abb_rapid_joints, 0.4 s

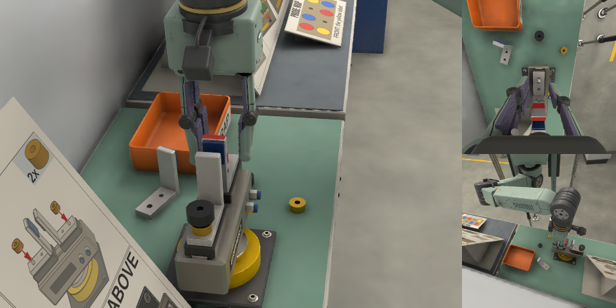R joints 30 114 -74 95 -64 102 -8, 666 185 135, 0 0 -100, -98 18 0, 36. Torso joints 566. Camera 638 784 523, 3 -83 -56, -100 0 -5
MoveAbsJ [30.3,114.0,-74.2,95.3,-63.8,102.2,-8.2], vmax, fine, tool0;
g_MoveTo 36.3;
Set_torso [565.9];

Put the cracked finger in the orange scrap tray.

MoveAbsJ [30.8,112.5,-75.6,97.4,-65.3,100.3,-7.6], vmax, fine, tool0;
